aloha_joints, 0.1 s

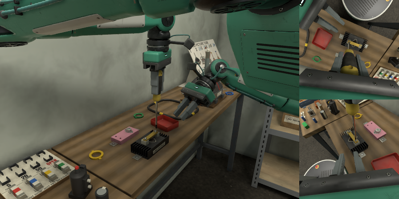R joints 8 20 -38 120 -125 73 -40, 391 32 102, 2 77 -63, 100 -3 -1, 24. L joints 78 37 -90 127 77 -90 -58, 418 110 203, 1 1 -100, -53 85 0, 31. Torso joints 686. Camera -116 492 414, 78 -51 -35, -55 -83 0
[1.363, 0.654, -1.575, 2.221, 1.351, -1.576, -1.019, 0.28, 0.137, 0.351, -0.657, 2.096, -2.175, 1.279, -0.697, 0.22, 0.686]

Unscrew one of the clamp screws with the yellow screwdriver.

[1.388, 0.656, -1.602, 2.223, 1.359, -1.556, -1.423, 0.00, 0.137, 0.351, -0.657, 2.096, -2.175, 1.279, -0.698, 0.22, 0.686]
